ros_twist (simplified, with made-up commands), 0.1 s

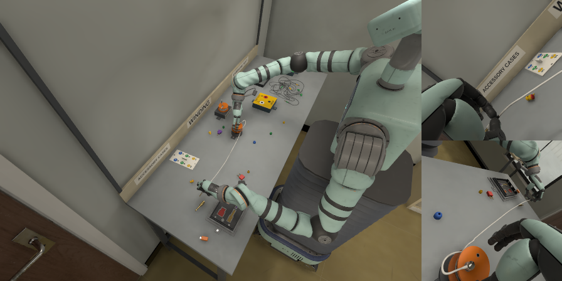R 498 4 82, 1 -1 -100, -31 95 -2, 60, tips 13 3 105, 18 75 106, 3 76 105. L 442 410 67, 45 7 -89, -89 -8 -45, 0, tips 14 -31 91, 16 -45 92, 5 -37 57. Base. Camera 163 737 906, 36 -52 -77, -85 -53 -3

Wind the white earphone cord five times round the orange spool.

right_twist: {linear: {x: 0.009, y: -0.013, z: 0.005}, angular: {x: -0.04, y: -0.09, z: -2.01}}
right_gripper: {position: 0.060}
right_thumb: {thumb_x: 0.000, thumb_y: 0.000, thumb_z: 0.000}
right_index: {index_x: 0.000, index_y: 0.000, index_z: 0.000}
right_middle: {middle_x: 0.000, middle_y: 0.000, middle_z: 0.000}
left_twist: {linear: {x: 0.002, y: -0.006, z: 0.003}, angular: {x: 0.00, y: 0.00, z: 0.00}}
left_gripper: {position: 0.000}
left_thumb: {thumb_x: 0.000, thumb_y: 0.000, thumb_z: 0.000}
left_index: {index_x: 0.000, index_y: 0.000, index_z: 0.000}
left_middle: {middle_x: 0.000, middle_y: 0.000, middle_z: 0.000}
cmd_vel: {linear: {x: 0.000, y: 0.000}, angular: {z: 0.00}}
